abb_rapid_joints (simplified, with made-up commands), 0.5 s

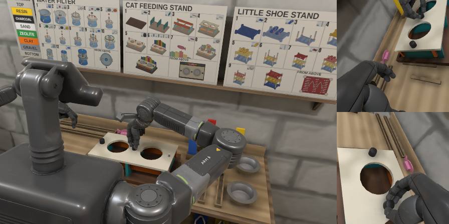R joints 97 30 -82 105 79 -69 33, 480 -7 912, -13 -2 -99, 70 70 -11, 12, tips 16 34 124, 24 60 125, 6 62 125, -10 43 56, -22 42 51. L joints 104 78 -84 110 104 -65 -15, 460 313 950, 0 0 -100, -69 72 0, 70, tips 15 -4 125, 23 -89 126, 6 -90 126, -10 -40 66, -22 -39 60. Torso joints 201. Base. Camera -284 -342 1510, 86 22 -47, 26 -96 3
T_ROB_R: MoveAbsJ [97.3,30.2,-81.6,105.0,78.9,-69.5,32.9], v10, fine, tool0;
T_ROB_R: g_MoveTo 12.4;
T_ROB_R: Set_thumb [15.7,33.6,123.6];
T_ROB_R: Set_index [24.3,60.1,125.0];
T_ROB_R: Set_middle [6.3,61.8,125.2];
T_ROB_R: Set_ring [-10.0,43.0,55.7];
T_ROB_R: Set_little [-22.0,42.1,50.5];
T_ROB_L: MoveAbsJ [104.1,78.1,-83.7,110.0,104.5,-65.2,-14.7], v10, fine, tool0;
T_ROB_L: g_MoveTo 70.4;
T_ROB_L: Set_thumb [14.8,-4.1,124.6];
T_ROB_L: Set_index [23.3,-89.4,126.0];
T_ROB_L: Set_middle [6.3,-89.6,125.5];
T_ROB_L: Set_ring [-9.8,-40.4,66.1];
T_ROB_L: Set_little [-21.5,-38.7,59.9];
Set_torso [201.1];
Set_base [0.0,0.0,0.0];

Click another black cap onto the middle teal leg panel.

T_ROB_R: MoveAbsJ [97.5,30.2,-81.3,104.8,79.3,-69.8,32.8], v10, fine, tool0;
T_ROB_R: g_MoveTo 0.0;
T_ROB_R: Set_thumb [16.4,45.7,119.6];
T_ROB_R: Set_index [22.8,54.2,123.1];
T_ROB_R: Set_middle [6.0,54.9,122.8];
T_ROB_R: Set_ring [-10.2,43.2,55.6];
T_ROB_R: Set_little [-21.7,42.1,50.4];
T_ROB_L: MoveAbsJ [104.0,78.1,-83.7,110.0,104.4,-65.1,-14.7], v10, fine, tool0;
T_ROB_L: g_MoveTo 70.3;
T_ROB_L: Set_thumb [14.9,-3.6,124.6];
T_ROB_L: Set_index [23.3,-89.2,126.0];
T_ROB_L: Set_middle [6.2,-89.8,125.5];
T_ROB_L: Set_little [-21.3,-38.7,60.0];
Set_base [0.0,0.1,0.0];
